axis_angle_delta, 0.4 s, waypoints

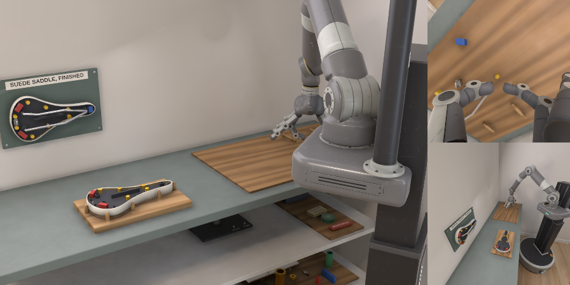R 319 -493 63, 0 1 -100, 96 29 0, 16, tips 0 -21 158, 30 125 157, 0 18 160, -30 125 157. Base. Camera -241 1350 803, 42 -83 -37, -89 -46 -1

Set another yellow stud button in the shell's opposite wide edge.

position: -0.2 -0.1 -4.2; rotation: -0.95 -0.29 -0.10 0.3; gripper: 1.6; thumb: 0.0 0.0 0.0; index: 0.0 0.0 0.0; middle: 0.0 0.0 0.0; ring: 0.0 0.0 0.0
base: 0.0 0.0 0.0
